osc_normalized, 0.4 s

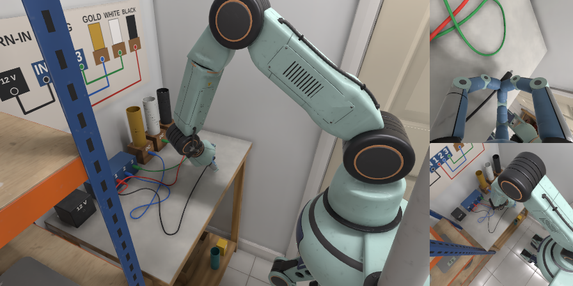R 414 -129 35, -4 -63 -78, -89 -32 31, 1, tips 0 -9 133, 5 3 130, -8 7 133. Base. Camera 92 530 627, 35 -74 -57, -91 -42 0

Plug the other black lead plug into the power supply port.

[0.010, 0.026, 0.038, -0.066, 0.003, 0.139, 1.00, 0.000, 0.000, 0.000, 0.000, 0.000, 0.000, 0.000, 0.000, 0.000, 0.000, 0.000, 0.000]
